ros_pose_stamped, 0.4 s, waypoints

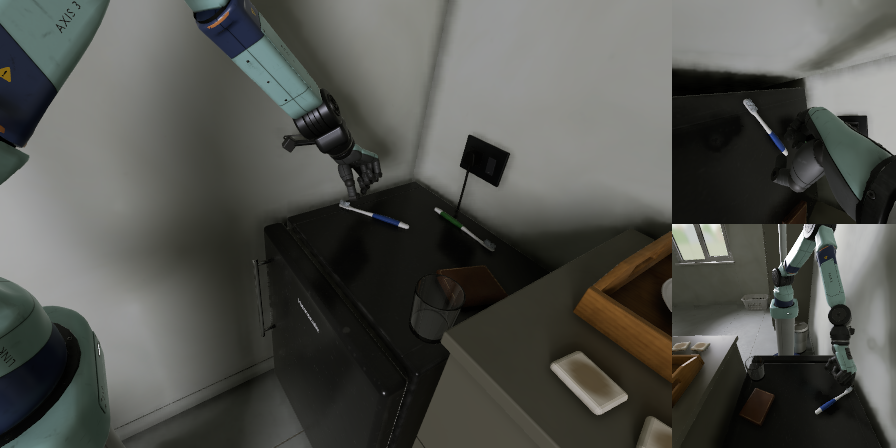R 651 205 72, 15 -44 -89, 83 54 -13, 13, tips 17 27 106, 18 66 107, 6 43 74, -10 40 66, -22 39 60. Camera 209 -358 512, 45 67 -59, 85 -52 6
pose: {position: {x: 0.6507, y: 0.2052, z: 0.0719}, orientation: {x: 0.451, y: 0.860, z: -0.166, w: 0.172}}
gripper: {position: 0.0126}
thumb: {thumb_x: 0.0172, thumb_y: 0.0271, thumb_z: 0.1062}
index: {index_x: 0.0177, index_y: 0.0661, index_z: 0.1073}
middle: {middle_x: 0.0059, middle_y: 0.0433, middle_z: 0.0744}
ring: {ring_x: -0.0101, ring_y: 0.0402, ring_z: 0.0661}
little: {little_x: -0.0216, little_y: 0.0391, little_z: 0.0598}

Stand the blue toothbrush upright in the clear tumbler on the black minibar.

pose: {position: {x: 0.7020, y: 0.2052, z: 0.0053}, orientation: {x: 0.486, y: 0.857, z: -0.086, w: 0.151}}
gripper: {position: 0.0130}
thumb: {thumb_x: 0.0170, thumb_y: 0.0268, thumb_z: 0.1060}
index: {index_x: 0.0176, index_y: 0.0661, index_z: 0.1073}
middle: {middle_x: 0.0059, middle_y: 0.0434, middle_z: 0.0749}
ring: {ring_x: -0.0102, ring_y: 0.0400, ring_z: 0.0667}
little: {little_x: -0.0214, little_y: 0.0392, little_z: 0.0597}
